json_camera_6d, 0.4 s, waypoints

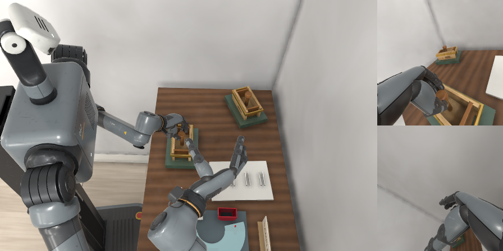R 61 42 696, -5 -81 58, 99 2 12, 96, tips 17 -13 122, 29 106 123, 6 107 125, -18 107 121. L -31 35 1277, 27 62 74, -53 74 -42, 25, tips 17 -26 123, 25 -68 125, 6 -68 124, -14 -43 57. Camera 2024, 0 -60 -80
{"right": {"position": [0.061, 0.042, 0.696], "rotation": [0.105, -0.580, -0.808, 0.993, 0.018, 0.116], "gripper": 0.096, "thumb": [0.017, -0.013, 0.122], "index": [0.029, 0.106, 0.123], "middle": [0.006, 0.107, 0.125], "ring": [-0.018, 0.107, 0.121]}, "left": {"position": [-0.031, 0.035, 1.277], "rotation": [0.805, 0.277, -0.524, -0.529, 0.735, -0.424], "gripper": 0.025, "thumb": [0.017, -0.026, 0.123], "index": [0.025, -0.068, 0.125], "middle": [0.006, -0.068, 0.124], "ring": [-0.014, -0.043, 0.057]}}

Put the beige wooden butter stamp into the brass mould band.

{"right": {"position": [0.061, 0.042, 0.696], "rotation": [0.105, -0.580, -0.808, 0.993, 0.018, 0.116], "gripper": 0.096, "thumb": [0.017, -0.013, 0.122], "index": [0.029, 0.106, 0.124], "middle": [0.006, 0.107, 0.125], "ring": [-0.018, 0.107, 0.121]}, "left": {"position": [-0.026, 0.009, 1.245], "rotation": [0.796, 0.289, -0.532, -0.544, 0.727, -0.419], "gripper": 0.042, "thumb": [0.017, -0.015, 0.123], "index": [0.026, -0.079, 0.125], "middle": [0.006, -0.079, 0.124], "ring": [-0.014, -0.042, 0.062]}}
